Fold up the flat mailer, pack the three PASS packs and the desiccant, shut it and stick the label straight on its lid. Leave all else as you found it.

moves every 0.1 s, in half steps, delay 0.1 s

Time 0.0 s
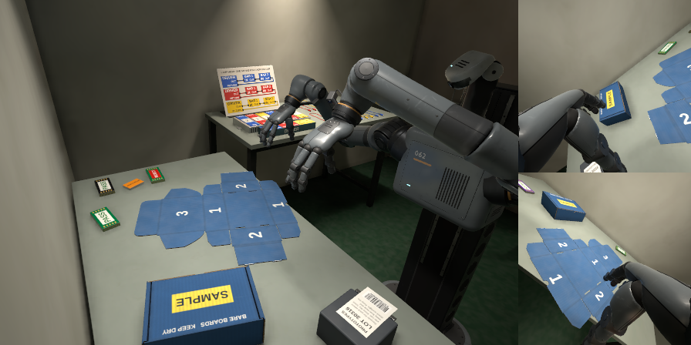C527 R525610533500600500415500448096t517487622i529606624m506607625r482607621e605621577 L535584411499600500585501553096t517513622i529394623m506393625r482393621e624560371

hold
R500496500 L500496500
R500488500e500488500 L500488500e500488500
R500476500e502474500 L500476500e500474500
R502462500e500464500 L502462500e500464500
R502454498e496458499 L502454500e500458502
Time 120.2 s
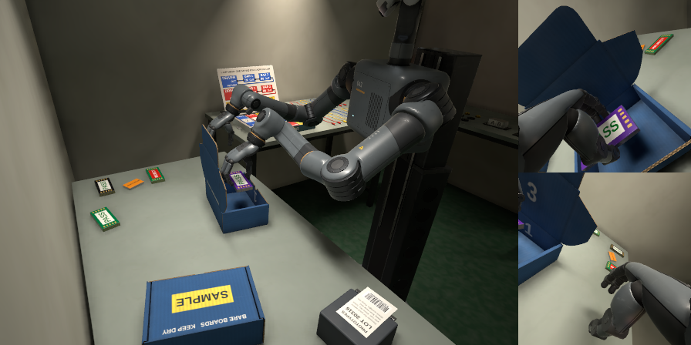C527 R465625555501600502407501464061t517508623i527585624m506585624r484585621e565606599 L487628488501600498594500535050t517490624i526423624m506423625r485423621e555589419

L500532498e502504498
L498566498e510514502
L499580496e513522504
L498578498e513522506
L500572498500498500500e511522508
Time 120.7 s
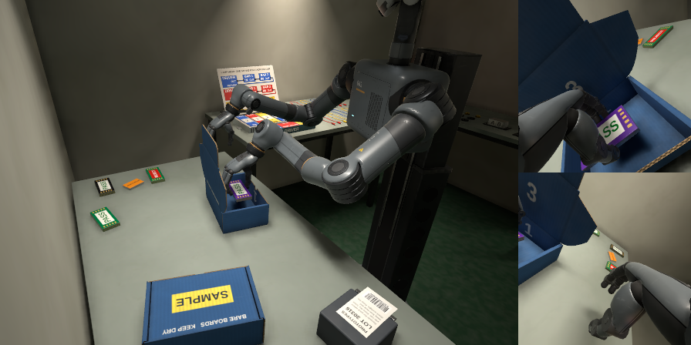C527 R465625555501600502407501464061t517508623i527585624m506585624r484585621e565605599 L487640487501600498594500535050t517490624i526423624m506423625r485423621e557592419

L500560498e511518508
L500546498e509514506
L500528500e505508505
L502514500e502504502
Lt500483498
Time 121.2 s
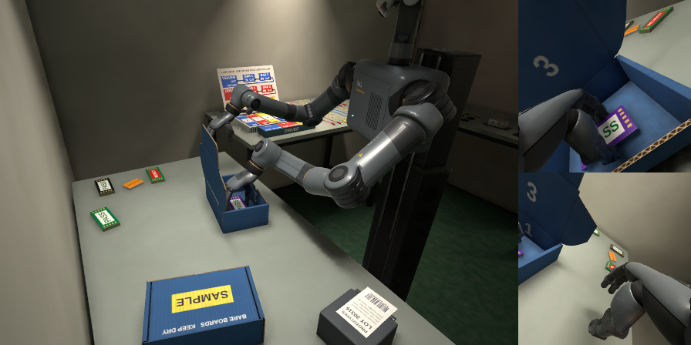C527 R465625555501600502407501464061t517508623i527585624m506585624r484585621e565606599 L486655487501600498593500536050t517490624i526423624m506423625r485423621e559596421

hold
L500500500
L500502500t501487499i500507499m500504499
Lt500496500i500502500m500501500r500501500
Lt500501500i500499500m500499500r500499500
Lt500501500i500499500m500499500r500498500
Lt500501500i500498500m500498500r500498500
Lt500502500i500498500m500497500r500497500
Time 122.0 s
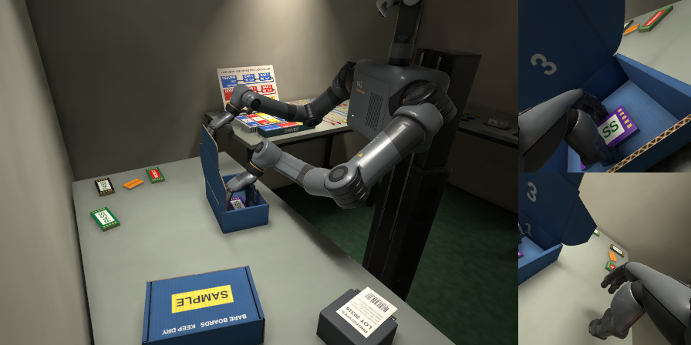C527 R465625555501600502407501464061t517508623i527585624m506585624r484585621e565606599 L487655487501600498593500536054t516492624i526422624m506422625r485422621e559596421

Lt500505500i501493500m500492500r499493500
Lt501505500i501489500m500488500r499491500
Lt501501500i501492500m500489499
Li500497500m500492499
L500496498m500497500
L500484500m500502500
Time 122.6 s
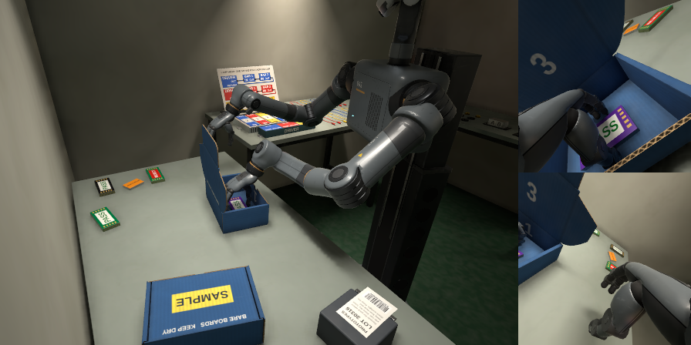C527 R465625555501600502407501464061t517508623i527585624m506585624r484585621e565606599 L487655487501600498593500536069t517496624i527412624m506408624r484412621e559596421

L500464500m500504501
L500432500
L500404498e484470485
L503394492e485464481
L509400479e492468472
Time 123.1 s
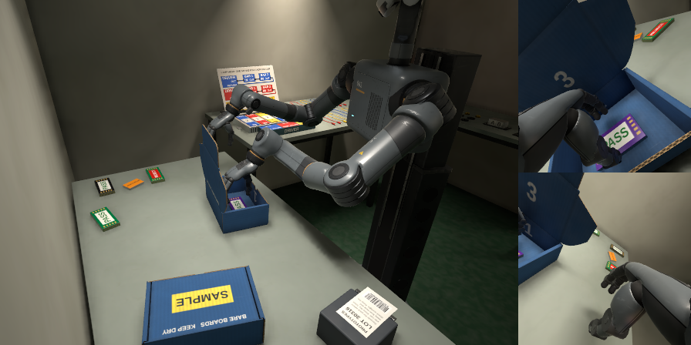C527 R465625555501600502407501464061t517508623i527585624m506585624r484585621e565606599 L487642487500600498593500536067t517495624i527412624m506411625r484412621e558593419

L522428451e514478450
L535462421e538488427
L542486404e558490416
L545496400e568488416
L545500400e576482417
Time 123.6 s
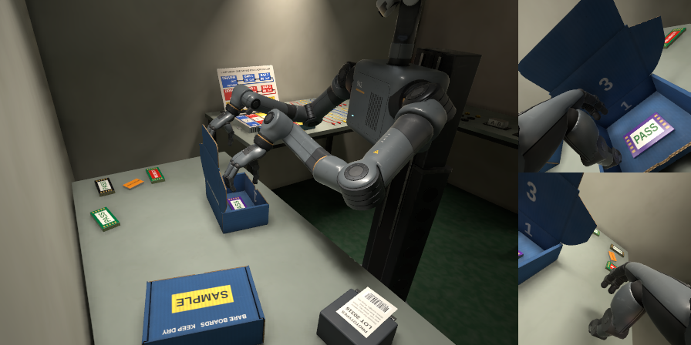C527 R465625555501600502407501464061t517508623i527585624m506585624r484585621e565606599 L494625471500600498593500536067t517495624i527412624m506412625r484412621e564587404

L544502402e582476422
L543502400e589466425
L545500400
L545500400
L545500400500500500500
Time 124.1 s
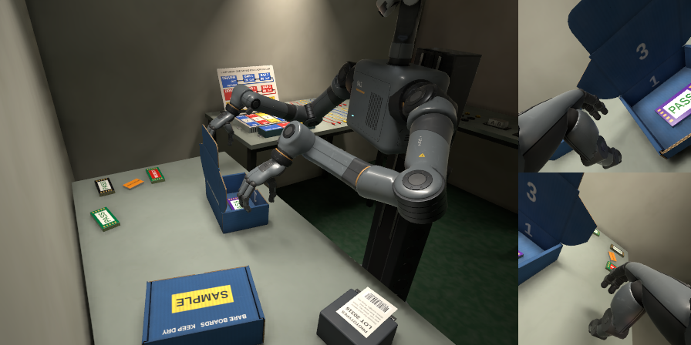C527 R465625555501600502407501464061t517508623i527585624m506585624r484585621e565606599 L506625445500600498593500536067t517495624i527412624m506412625r484412621e587579384

L545500400
L542500407e584408471
L526500441
hold
hold
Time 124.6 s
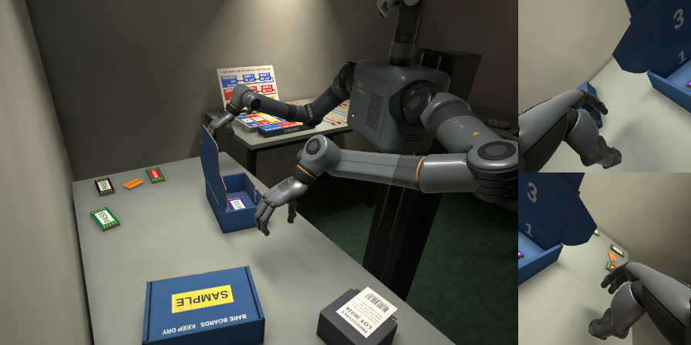C527 R465625555501600502407501464061t517508623i527585624m506585624r484585621e565606599 L517625421500600498594500535067t517495624i527412624m506412625r484412621e610560375

hold
hold
hold
L502500498
hold
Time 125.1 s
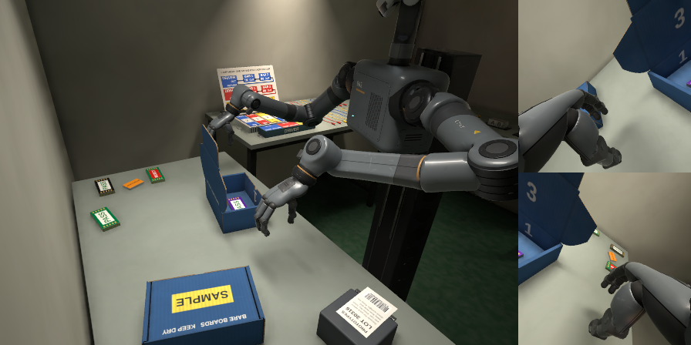C527 R465625555501600502407501464061t517508623i527585624m506585624r484585621e565606599 L517625421501600498594500535067t517495624i527412624m506412625r484412621e610560375

hold
hold
hold
B506500500
B516500500
B528500500
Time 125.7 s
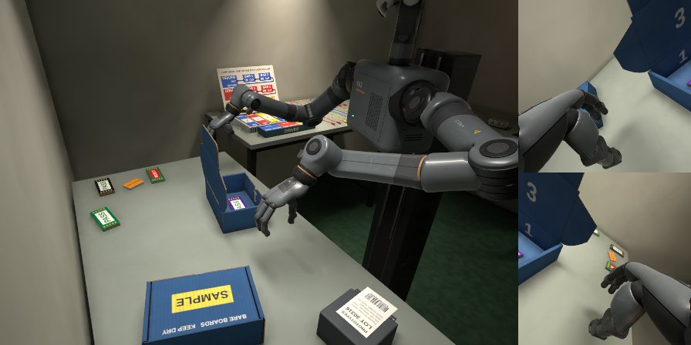C527 R465624555500600502407501464061t517508623i527585624m506585624r484585621e564606599 L517625421500600498593500535067t517495624i527412624m506412625r484412621e609560374

B538500500
B548500500
B555500500
B560500500
B565500500
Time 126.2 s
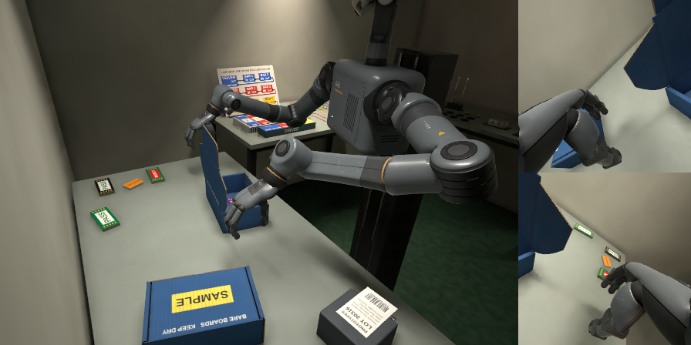C527 R443625552500600502407501464061t517508623i527585624m506585624r484585621e543606595 L495625417501600498594500535067t517495624i527412624m506412625r484412621e588560370

B566500500
B566500500
B563500500
B558500500
B551500500
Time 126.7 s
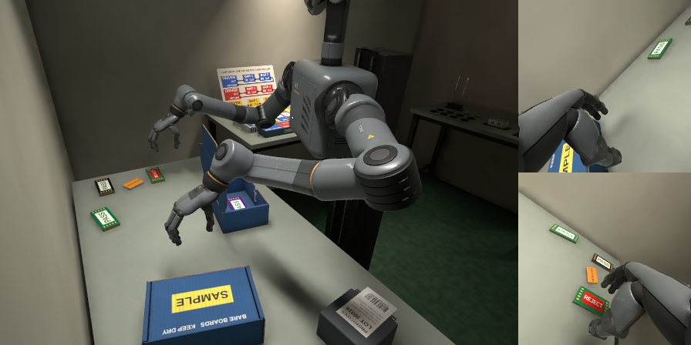C527 R408625545501600502407501464061t517508623i527585624m506585624r484585621e508606589 L460626411501600498594500535067t517495624i527412624m506412625r484412621e553560364

B543500499
B532500499
B522500500
B511500500
hold
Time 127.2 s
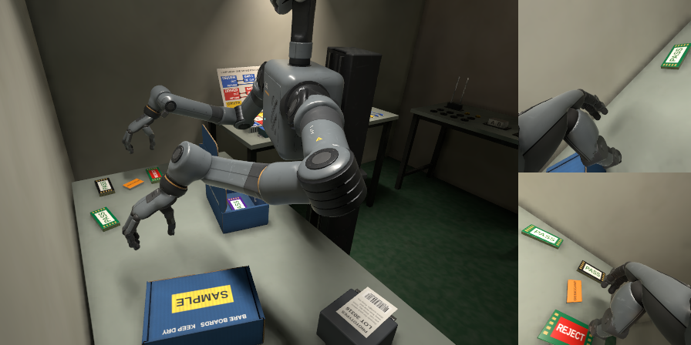C527 R387625541501600502407502464061t517508623i527585624m506585624r484585621e487606585 L439626407501600498594500535067t517495624i527412624m506412625r484412621e532560360

hold
hold
hold
hold
R465502476500494500500t500497500i500503500m500504500r500504500 L469502529500494500500t500503500i500497500m500496500r500496500
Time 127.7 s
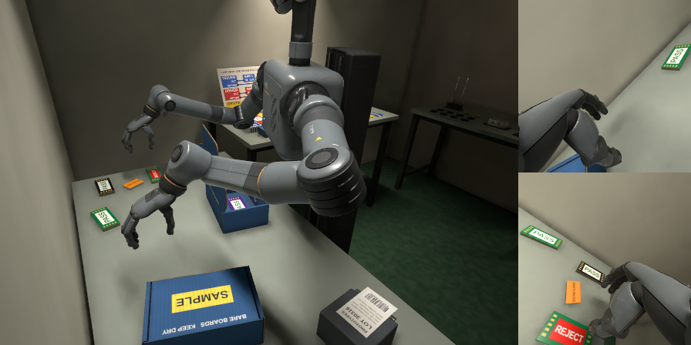C527 R387625542501600502407501464061t517508623i527585624m506585624r484585621e487606585 L439625407501600498594500535067t517495624i527412624m506412625r484412621e532560360

R433504453500488500500t500494500i501506500m500507500r499507500 L439502561500490500500i500496500
R414506441500486500500t500494500 L423504576500488500500t500503500
R414510441500486500500 L421504574500488500500
R418506444500486502500 L427500575500488500500e397550558
R424506445499486504500 L431498576500488500500e400536565
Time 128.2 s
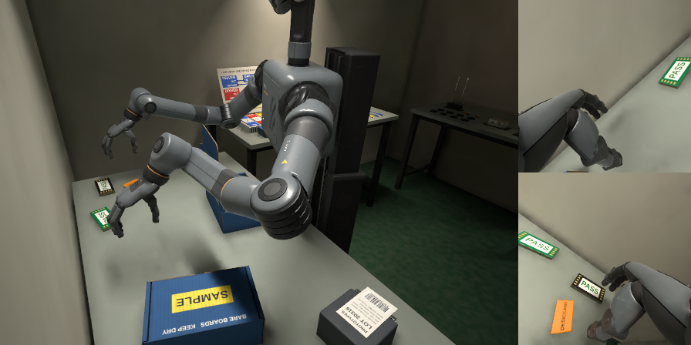C527 R371626530501600502411502455073t517502623i528591624m506592624r483592621e471602575 L423626421501600499590500543074t517498624i528408624m506408625r483408621e511578368

R431520450499486504500 L431500572500488500500e409528570
R440534458500490502500 L427502573500486500500e414520577
R466526474500494502500 L425502573500486502500e420512582
R489510492 L427502573500488502500e425504585
L431500574500488502500e433498586
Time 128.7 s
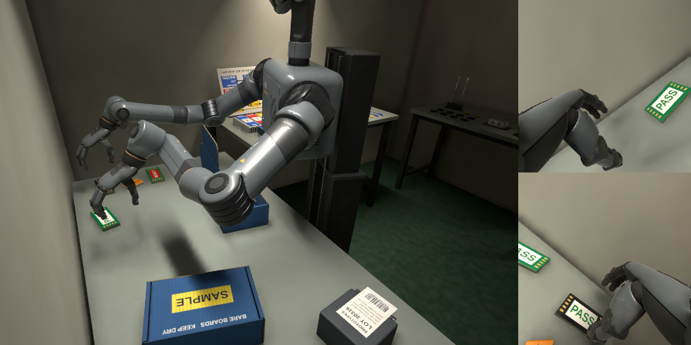C527 R354631518500600502416501446073t517502623i528591624m506592624r483592621e458595561 L403627440502600499584499555074t517498624i528408624m506408625r483408621e485585388

L429498574500488502500e438490593
L428502571502488502500
L428506569502488502500
L437518561502488502500
L452526547500490502500
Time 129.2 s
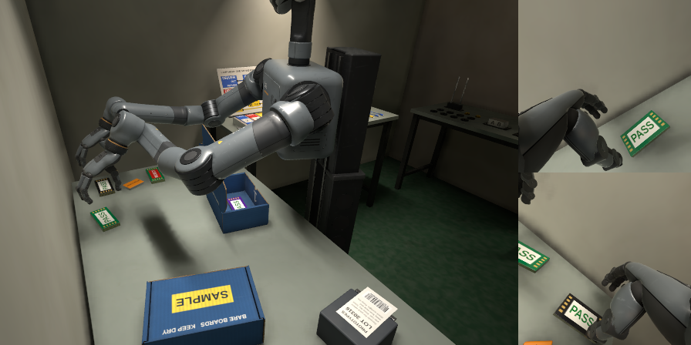C527 R354631518499600501416500446073t517502623i528591624m506592624r483592621e458595562 L383627460502600499577499564074t517498624i528408624m506408625r483408621e469582414

L471522526
L486512510502498502500
L494504499
hold
hold
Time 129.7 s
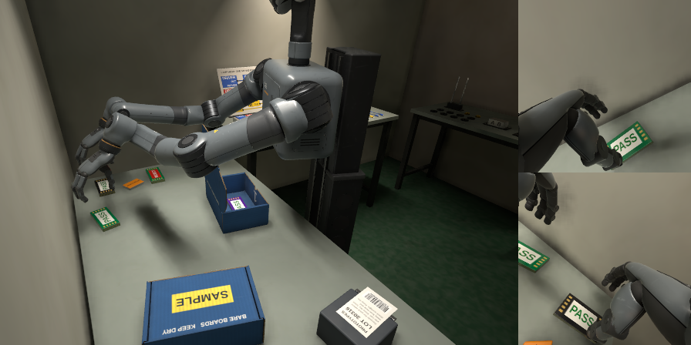C527 R354631518499600501416500446073t517502623i528591624m506592624r483592621e458595562 L376632467501600499574500568074t517498624i528408624m506408625r483408621e466581428

hold
R500526498 L500528500
R503554496 L500556498
R504568499500502498500 L498566498
R504566501 L498566498500498500500e507514519
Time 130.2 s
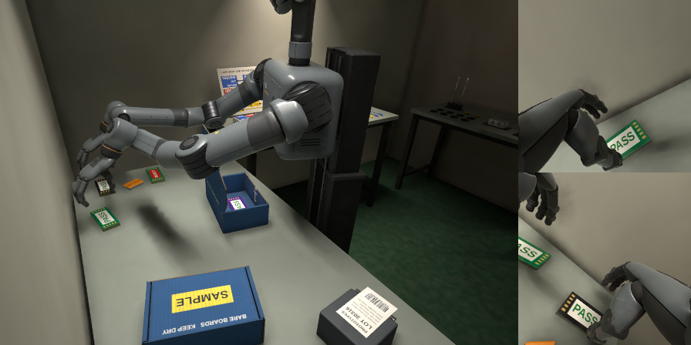C527 R355637518499600501416500446073t517502623i528591624m506592624r483592621e459597561 L376637467501600499574500568074t517498624i528408624m506408625r483408621e466583429

R504566499 L500564500
R502560498500500502500 L500558500
R502550498 L500550498
R502534500 L500536498
R502518500 L500518500
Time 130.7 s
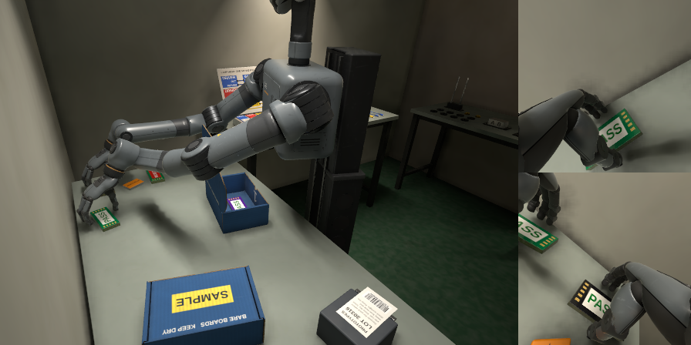C527 R355653518500600501415500447073t517502623i528591624m506592624r483592621e460600557 L376654467501600499573500568074t517498624i528408624m506408625r483408621e468587435

hold
L502500500
hold
hold
Rt500505500i500495500m500497500r500498500 Lt500497500i500504500m500503500r500503500
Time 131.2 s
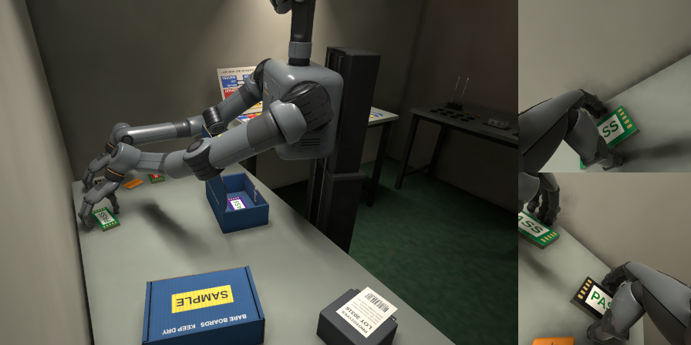C527 R355655518499600501415500447074t517502623i528591624m506592624r483592621e461601557 L376656467501600499573500568074t517498624i528408624m506408625r483408621e469587436

Rt500510500i499490500m500491500r501492500 Lt500491500i499510500m500508500r501509500
Rt500514500i499486500m500488500r501488500 Lt500488500i499513500m500512500r501512500
Rt500513500i499488500m500488500r501488500 Lt500488500i499513500m500512500r501512500
Rt500511500i499495500m500490500r501490500 L498500500t500502500i500505500m500511500r500505500
Rt501503500i500499500m500502500r500496500 Li500499500m500505500r500499500
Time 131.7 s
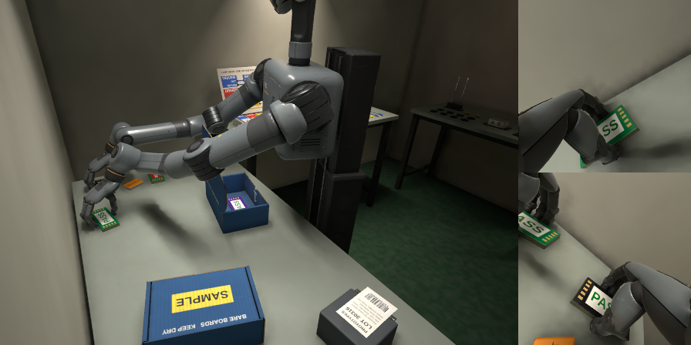C527 R355655518499600501415500447052t516511623i526579625m506580624r485579621e461601557 L376656467501600499573500568052t517489624i526421625m506420625r485421621e469587436

Rt501510500i500496500m500502500r500499500 Lt500496500i500501500m500499500r500501500
Rt501516498i499493499m500500499r500498499 Lt501486499i500505499m500499499
Lt501480498i499509499m500501499r500502500
Rt501517498i499489499m500495500 Lt501484498m500504499r500502500
Rm500495500r500498500 Lt501483498i499510499m500506499r500503500
hold
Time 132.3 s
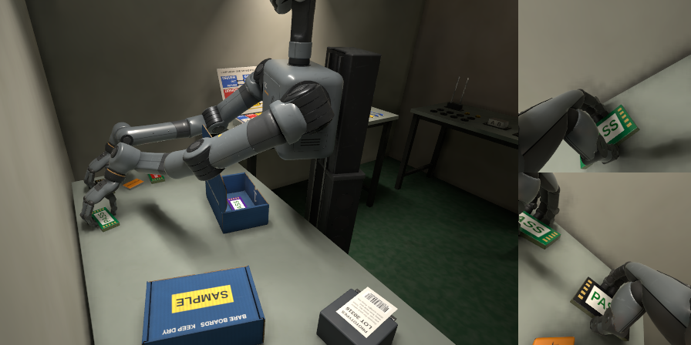C527 R355655518499600501415500447050t517513623i526579625m506580624r485579621e461601557 L376656467501600499573500568050t517488623i526421624m506421625r485421621e469587437

Rt501517498
Li499510499
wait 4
R500498500 L500496500
R500474500 L500472500
R498442502 L500440500
R498412500 L502412500e486472463
R504394501 L504396499e484466461
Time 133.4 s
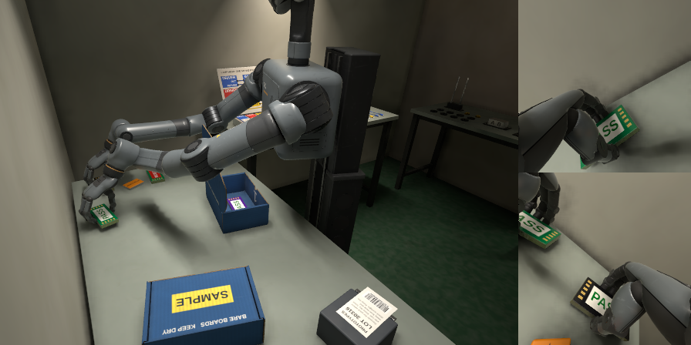C527 R355650518500600501415500447050t516512623i526579625m506579624r485579621e461600558 L375651467501600499573500568050t517488624i526422625m506421625r485421621e468586433

R513394508500502500500 L514396490500502500500
R527404521500506500500 L526406476500504498500
R550436539500510500500 L547438451500508498500
R574468555500512498500 L566470432500512500500
R587490563500514498500 L577492424500514500500e549518386
